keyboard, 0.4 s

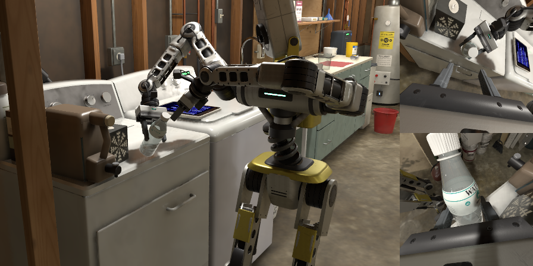R -159 464 1527, 19 73 -66, -87 -19 -46, 57. L -66 344 1431, -49 68 54, 47 -31 82, 60. Camera 547, 0 28 96, 100 0 0

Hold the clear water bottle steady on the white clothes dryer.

R> d8 f6 s9 i6 j6 x10 L> a10 f14 w11 k1 e1 j1
